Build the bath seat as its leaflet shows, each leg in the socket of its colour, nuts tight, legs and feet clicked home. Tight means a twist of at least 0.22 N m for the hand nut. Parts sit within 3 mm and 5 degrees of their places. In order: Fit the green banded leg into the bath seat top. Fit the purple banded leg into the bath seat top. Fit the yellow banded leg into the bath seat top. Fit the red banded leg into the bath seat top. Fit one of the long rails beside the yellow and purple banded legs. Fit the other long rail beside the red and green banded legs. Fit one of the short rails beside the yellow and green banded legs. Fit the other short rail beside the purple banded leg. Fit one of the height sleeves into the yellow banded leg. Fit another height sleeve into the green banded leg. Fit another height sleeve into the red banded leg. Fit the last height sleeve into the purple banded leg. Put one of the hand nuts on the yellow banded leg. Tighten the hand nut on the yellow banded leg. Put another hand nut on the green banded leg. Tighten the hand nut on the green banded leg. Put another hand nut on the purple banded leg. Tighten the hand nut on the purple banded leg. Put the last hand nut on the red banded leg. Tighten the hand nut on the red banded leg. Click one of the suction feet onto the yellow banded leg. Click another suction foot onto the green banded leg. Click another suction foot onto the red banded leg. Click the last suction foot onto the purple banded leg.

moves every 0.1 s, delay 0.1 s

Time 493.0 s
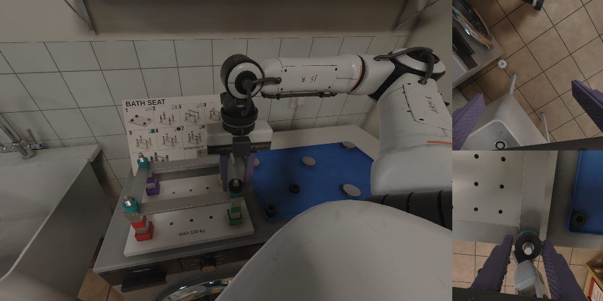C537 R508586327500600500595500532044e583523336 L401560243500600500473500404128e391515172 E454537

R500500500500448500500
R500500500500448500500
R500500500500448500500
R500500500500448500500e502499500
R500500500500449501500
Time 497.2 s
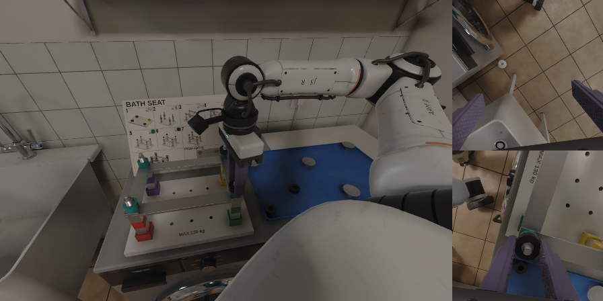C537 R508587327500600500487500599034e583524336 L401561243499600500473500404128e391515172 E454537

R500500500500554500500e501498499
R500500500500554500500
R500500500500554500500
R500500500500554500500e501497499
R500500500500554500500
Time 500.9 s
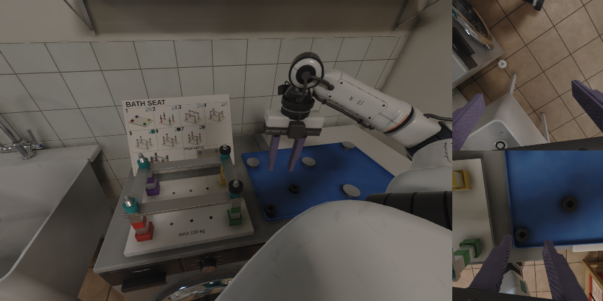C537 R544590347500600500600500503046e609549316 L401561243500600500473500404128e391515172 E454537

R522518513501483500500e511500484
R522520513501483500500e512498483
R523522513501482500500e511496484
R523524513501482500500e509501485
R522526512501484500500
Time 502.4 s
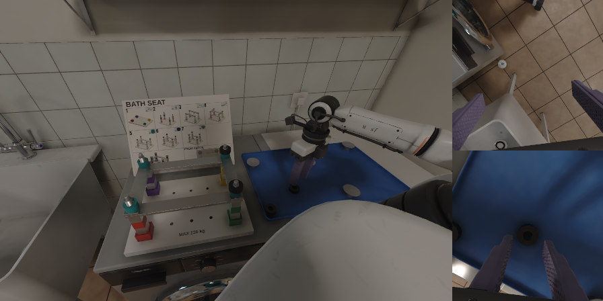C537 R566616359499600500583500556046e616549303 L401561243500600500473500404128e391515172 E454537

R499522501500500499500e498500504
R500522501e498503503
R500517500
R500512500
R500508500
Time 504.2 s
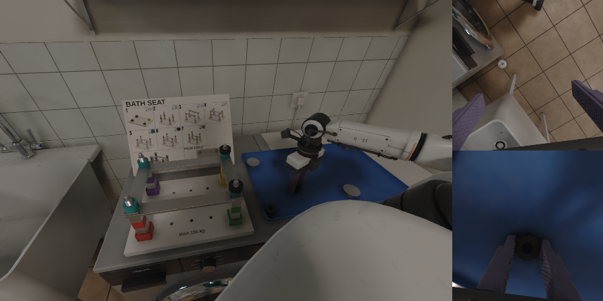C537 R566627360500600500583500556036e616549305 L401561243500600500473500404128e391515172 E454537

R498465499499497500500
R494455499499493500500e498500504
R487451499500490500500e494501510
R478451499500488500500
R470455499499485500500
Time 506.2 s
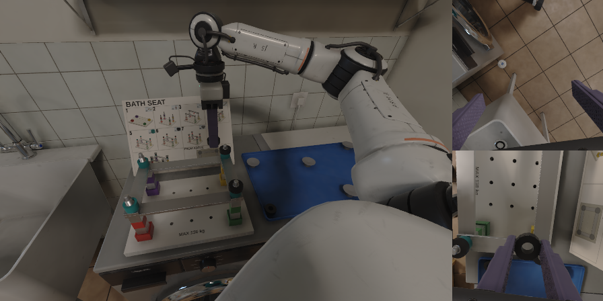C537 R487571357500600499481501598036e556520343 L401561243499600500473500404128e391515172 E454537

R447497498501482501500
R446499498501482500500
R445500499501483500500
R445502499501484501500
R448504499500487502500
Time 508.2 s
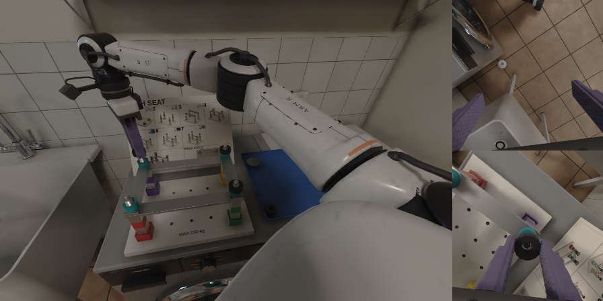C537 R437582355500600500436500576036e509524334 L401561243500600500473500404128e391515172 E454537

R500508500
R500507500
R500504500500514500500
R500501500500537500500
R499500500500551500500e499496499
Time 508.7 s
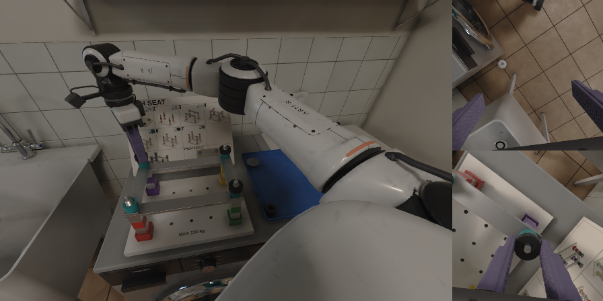C537 R437585355500600500449500586036e509525334 L401561243499600500473500404128e391515172 E454537

R499500500500554500500
R500500500500554500500
R500500501500554500500
R500500501500555500500
R500500501500555500500
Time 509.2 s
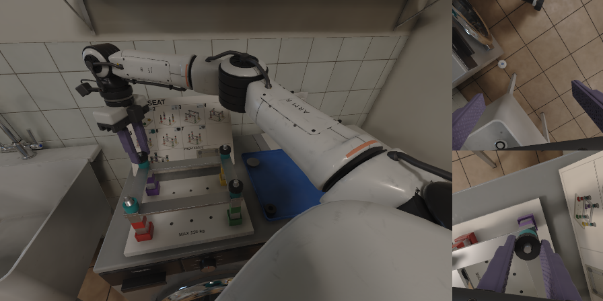C537 R437585355500600500546500589036e509524334 L401561243499600500473500404128e391515172 E454537

R500500500500555500500
R500500500500555500500
R500500501500555500500e499494498
R500500501500554500500
R500500500500554500500
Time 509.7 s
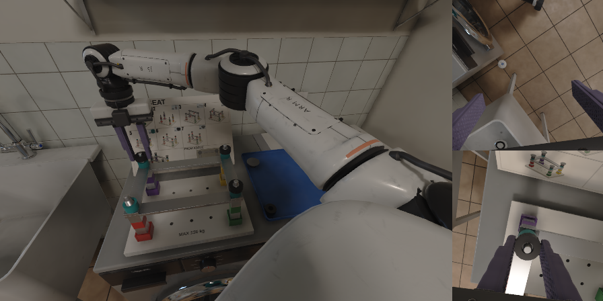C537 R437585355500600500600500495036e509522334 L401560243499600500473500404128e391515172 E454537

R500500500500555500500
R500500500500555500500
R500500500500555500500
R500500500500555500500
R500500500500554500500
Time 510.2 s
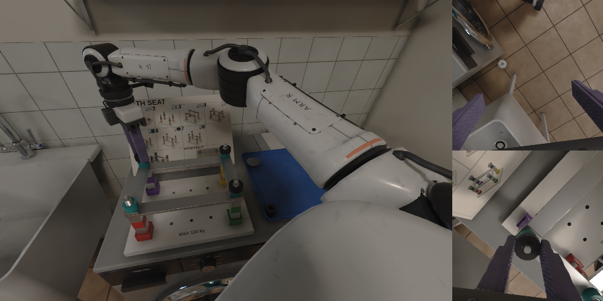C537 R438585355500600500555500417036e509520333 L401560243499600500473500404128e391515172 E454537

R500500500500542500500
R500500500500524500500
R500500500500513500500
R500500500500509500500
R500500500500509500500
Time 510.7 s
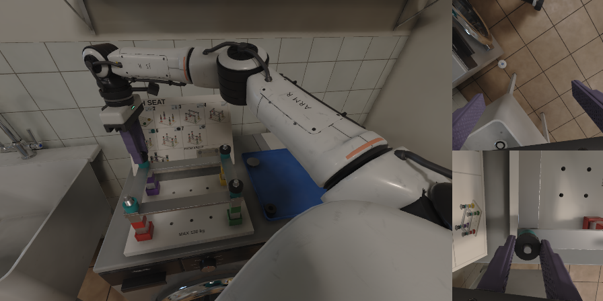C537 R438585355500600500502500400036e509520333 L401560243499600500473500404128e391515172 E454537

R500500500500509500500
R499501497499508500500e498488495
R499501497499508500500e494472487
R500501499500509500500e492468482
R500501500500510500500e491475482
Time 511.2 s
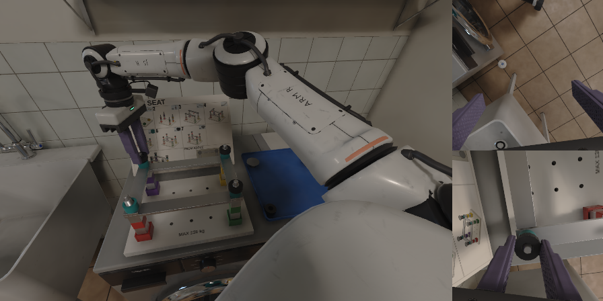C537 R437586355500600500484500401036e507511328 L401561243499600500473500404128e391515172 E454537

R500500500499509500500e491483484
R499500501499508500500e491489486
R499500501500506500500
R499500501500503500500
hold
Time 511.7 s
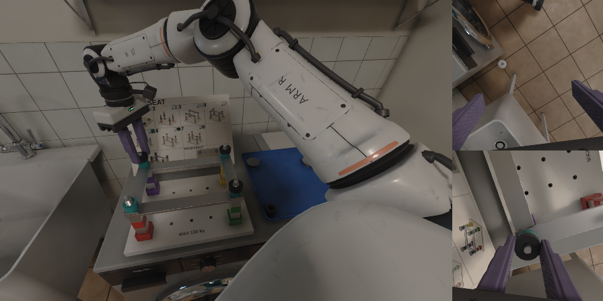C537 R437585355501600500472500404036e504505323 L401561243499600500473500404128e391515172 E454537

hold
R499500501500500500510
R499500501500500500507
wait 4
R500500501
hold
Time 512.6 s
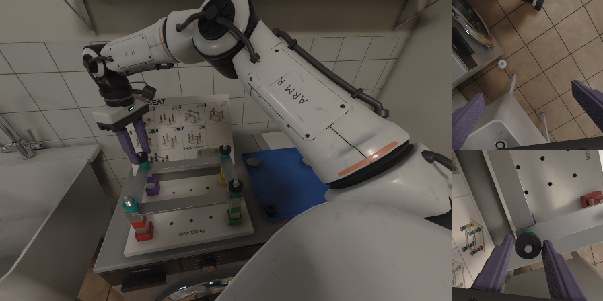C537 R437585355500600500471500404043e504505323 L401561243500600500473500404128e391515172 E454537

R501500499500495500500
R501500498500477500500e506506509
R500500499500458500500e512515516
R500500501500450501500e511518517
R500500502500449501500
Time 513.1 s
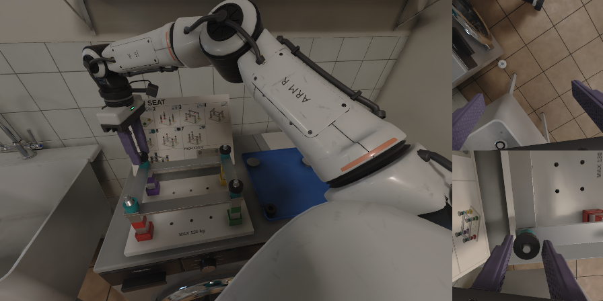C537 R437585354500600500514500401043e507510328 L401561243500600500473500404128e391515172 E454537

R500500501500448500500
R500500499500448500500
R500500499500448500500
R500500500501448500500
R500500501500449500500
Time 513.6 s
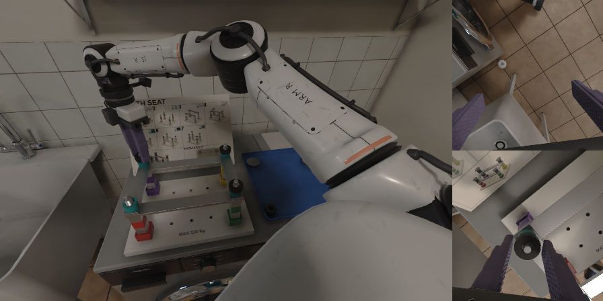C537 R437585355500600500590500457043e508513330 L401560243499600500473500404128e391515172 E454537

R500500500500449500500
R500500500500448501500
R500500500500448500500
R500500500500448500500
R499500500500448500500
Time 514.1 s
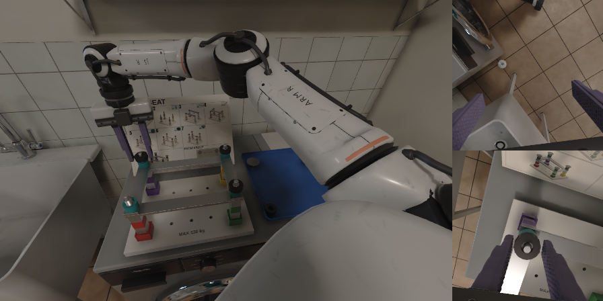C537 R437585355500600500586500551043e509516332 L401560243499600500473500404128e391515172 E454537

R500500500500449500500
R500500500500449500500e501500500
R500500500500448501500
R500500500500448500500
R500501500500448500500
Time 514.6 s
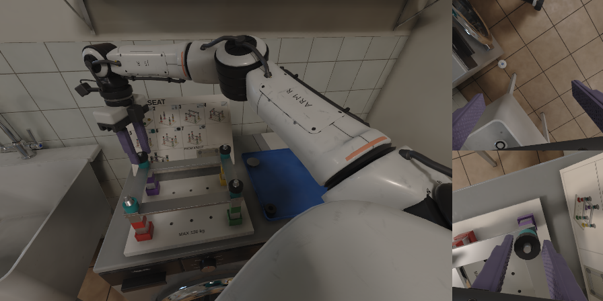C537 R437585355500600500505500600043e509518333 L401561243499600500473500404128e391515172 E454537

R499500500500448500500
R500499500500449500500
R500500500500449500500
R500501500500448500500
R500500500500448500500
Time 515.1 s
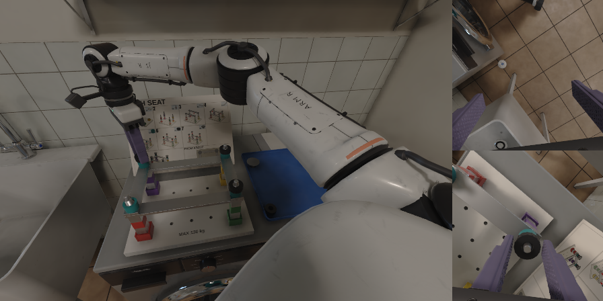C537 R437585355500600500420500560043e509520333 L401561243499600500473500404128e391515172 E454537

R500499500500448500500
R500500500500448500500e500500500
R500500500500449500500
R500500500500453500500
R501501500500472500500
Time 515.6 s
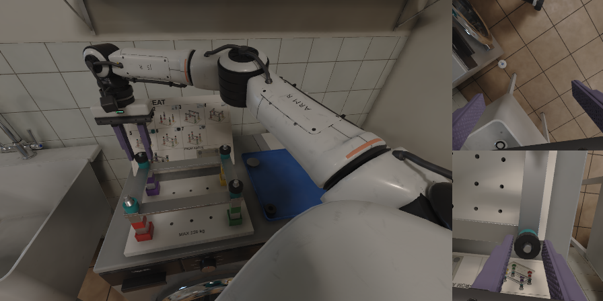C537 R437585355500600500405500468043e509522334 L401561243499600500473500404128e391515172 E454537

R500500500500491500500
hold
hold
R500500500500500500487
hold
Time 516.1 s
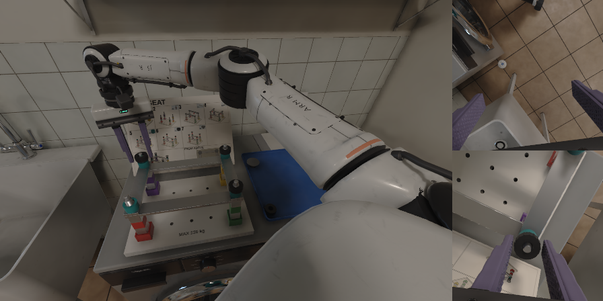C537 R437585355500600500412500453043e509522334 L401561243500600500473500404128e391515172 E454537

hold
hold
R500500500500506500500
R500500500500526500492
R500500500500545500500
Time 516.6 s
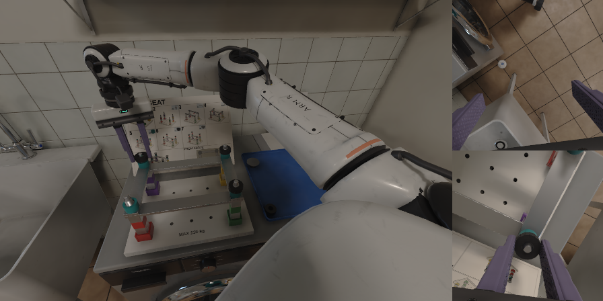C537 R437585355500600500408500460036e510522334 L401561243499600500473500404128e391515172 E454537

R500500500500553499500
R500500500500555499500
R500500500500555500500
R500500500500555500500e499494498
R500500500500555500500
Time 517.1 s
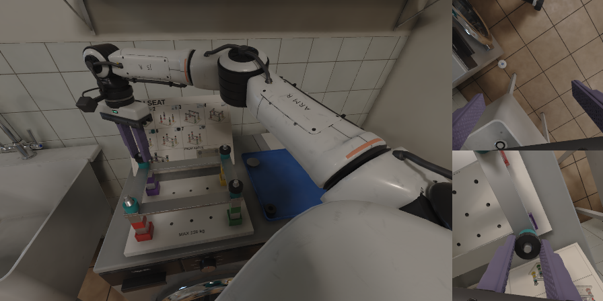C537 R437585355500600500417500556036e509520333 L401561243499600500473500404128e391515172 E454537

R500500500500555500500
R500500500500555500500
R500500500500555500500
R499500500499555500500
R499500500499555500500
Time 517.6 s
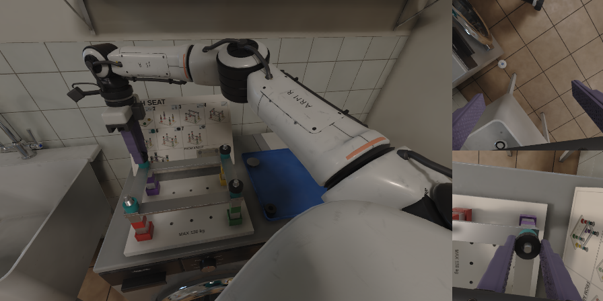C537 R437585355500600500507500600036e509518333 L401560243499600500473500404128e391515172 E454537

R500500500500555500500e499494498
R500500500500555500500
R500500500500555500500
R500500500500555500500
R500500500500555500500
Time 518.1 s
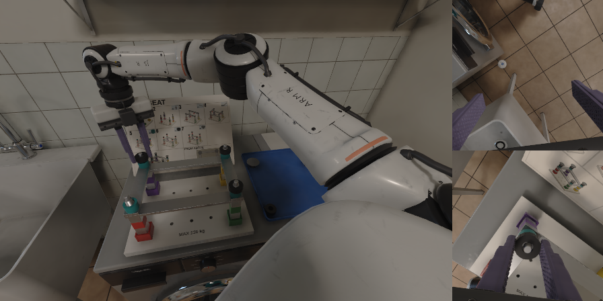C537 R437586355500600500590500544036e509516332 L401561243499600500473500404128e391515172 E454537

R500500500500555500500
R500500500500555500500e498493496
R500500500500555500500
R500500500500555500500
R500500500500555500500
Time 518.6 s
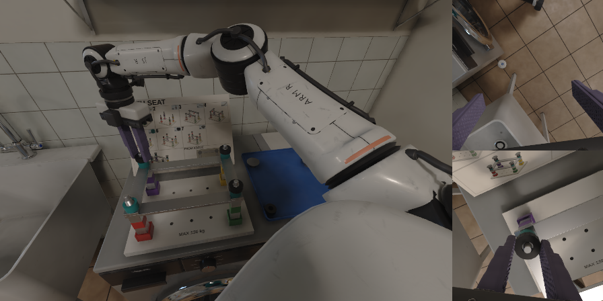C537 R437586355500600500584500445036e508513330 L401561243500600500473500404128e391515172 E454537

R500500500500555500500
R500500500500553500500
R500500500500546500500
R500500500500539500500
R500500500500533500500e496490492
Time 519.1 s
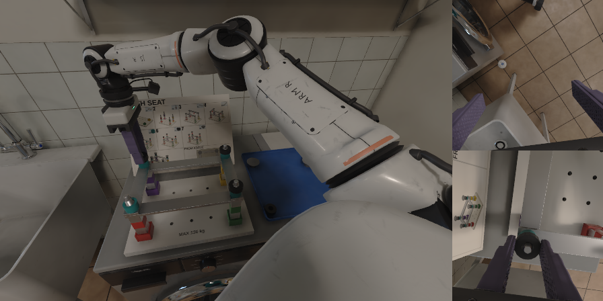C537 R437586355500600500504500400036e507511329 L401561243499600500473500404128e391515172 E454537

R500500500500520500500
R500500500500507500500
hold
hold
R500500500500500500510
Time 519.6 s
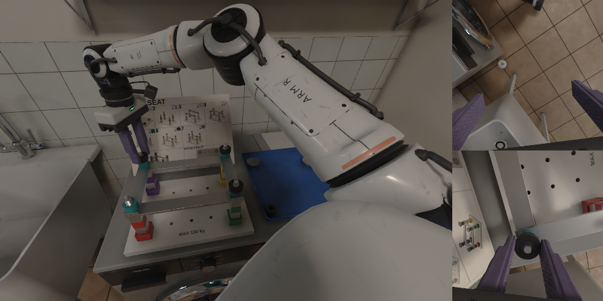C537 R437585355500600500479500402036e507509327 L401560243499600500473500404128e391515172 E454537

R500500500500500500507
hold
hold
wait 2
R500500500500496500500
R500500500500478500500
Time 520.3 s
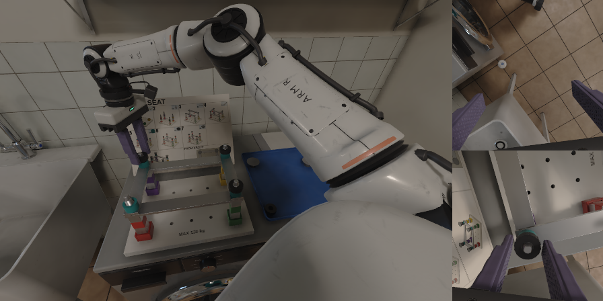C537 R437585355500600500480500402043e507509327 L401560243499600500473500404128e391515172 E454537

R500500500500459500500
R500500500500450500500
R500500500500449500500
R500500500500448500500
R500500500500448500500
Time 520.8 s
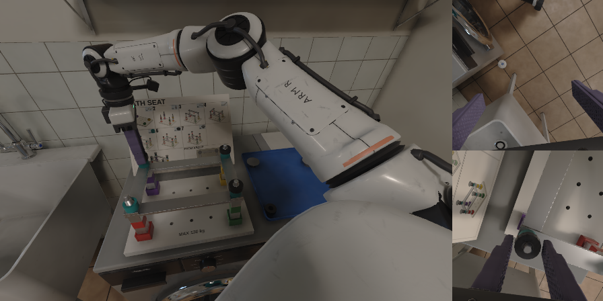C537 R437585355500600500557500418043e507512329 L401560243500600500473500404128e391515172 E454537

R500500500500448500500
R500500500500448501500
R500501500500449501500
R501501500500449500500
R500500500501448500500
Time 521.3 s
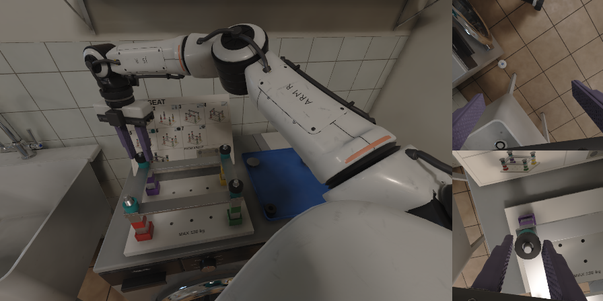C537 R437586355500600500600500501043e509515331 L401560243499600500473500404128e391515172 E454537

R499499500500448500500
R500500500500448500500
R500501500500449500500
R500500500500449500500
R500500500500448500500
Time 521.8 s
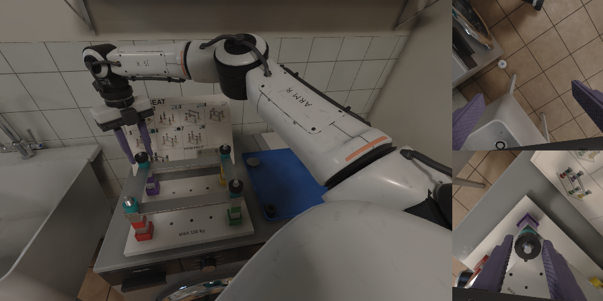C537 R437586355500600500555500584043e509517332 L401560243499600500473500404128e391515172 E454537

R500500500500448500500
R500500500500448500500
R500500501500448501500e501501502
R500500500500449500500
R500500500500449500500
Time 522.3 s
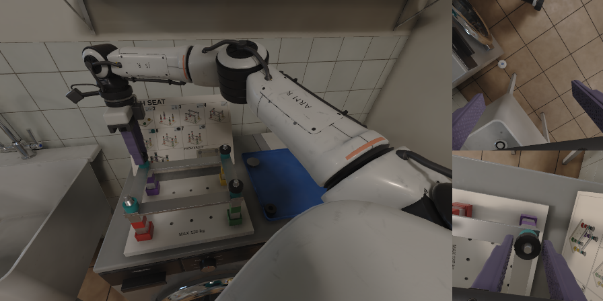C537 R437586355500600500460500592043e509519333 L401560243499600500473500404128e391515172 E454537

R500500499500448500500
R501500500500448500500
R500500500500448500500
R500500500500448500500
R500500500500449500500
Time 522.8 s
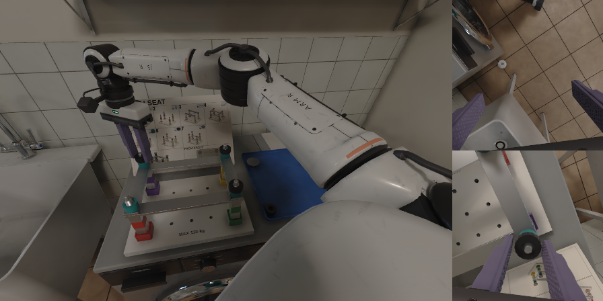C537 R437585355500600500402500518043e510521334 L401561243499600500473500404128e391515172 E454537

R500500500500449500500e499500500
R500500500500452500500
R500500500500470500500
R500501500500489499500
hold
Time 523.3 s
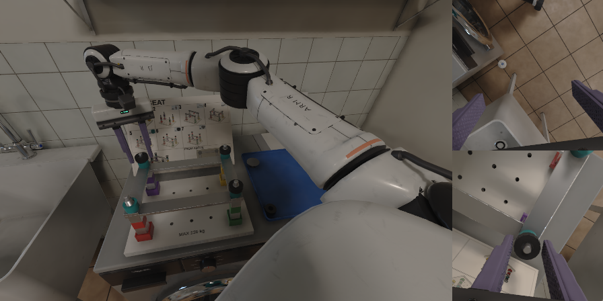C537 R437586355500600500416500446043e509522334 L401561243499600500473500404128e391515172 E454537

R500500500
R500500500500501500487
hold
hold
hold
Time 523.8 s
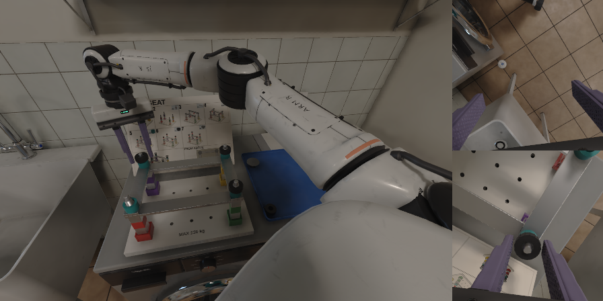C537 R437586355501600500416500446043e509522334 L401561243500600500473500404128e391515172 E454537

hold
hold
R500500500500503500492
R500500500500523500500
R500500500500544500500
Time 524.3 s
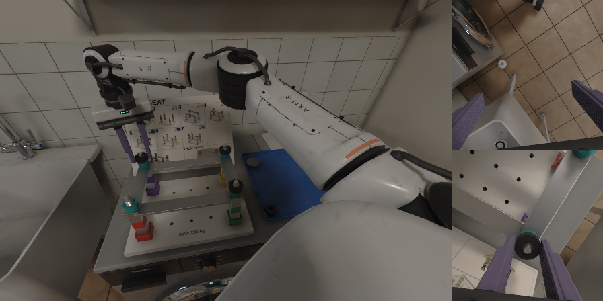C537 R437586355501600500409500458036e509522334 L401561243499600500473500404128e391515172 E454537

R500500500500553500500
R500500500500555500500
R500500500500555500500
R500500500500555500500e500493498
R500500500500555500500
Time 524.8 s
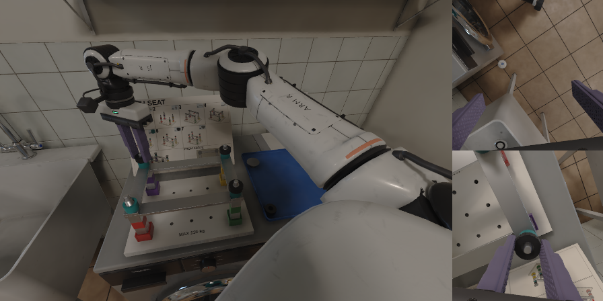C537 R437586355500600500417500556036e509520333 L401561243499600500473500404128e391515172 E454537

R500500500500555500500
R500500500500555500500
R500500500500555499500
R500500500500555499500
R500500500500555500500
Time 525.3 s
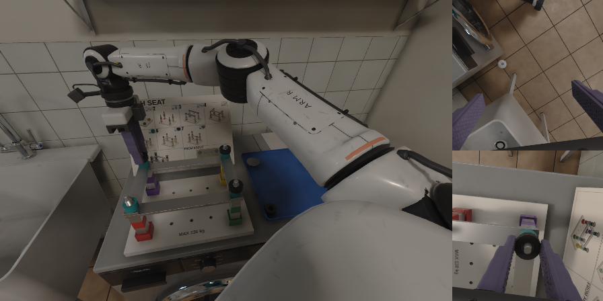C537 R437586355500600500507500600036e509518333 L401561243499600500473500404128e391515172 E454537

R500500500500555500500
R500500500500555500500
R500500500500555500500
R500500500500555500500e499493497
R500500500500555500500
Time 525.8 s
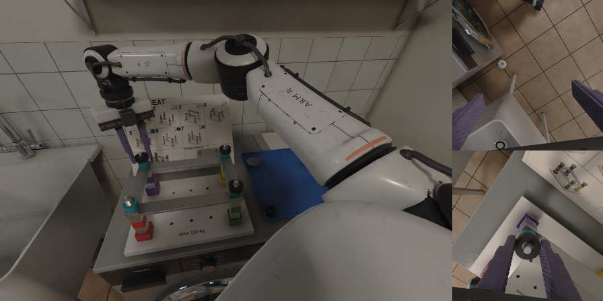C537 R437586355500600500594500535036e509516332 L401561243499600500473500404128e391515172 E454537

R500500500500555500500
R500500500500555500500
R500500500500555500500
R500500500500555500500
R500500500500555500500
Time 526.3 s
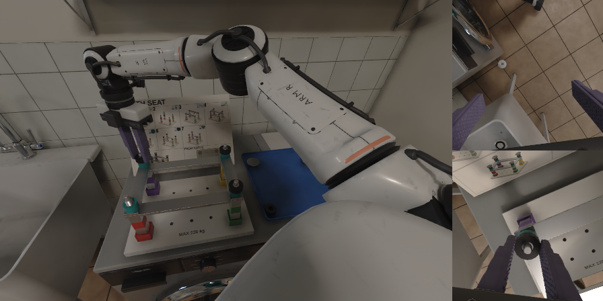C537 R437586355500600500584500445036e508514330 L401561243499600500473500404128e391515172 E454537

R500500500500554500500e498493495
R500500500500554500500
R500500500500555500500
R500500500500552500500
R500500500500532500500
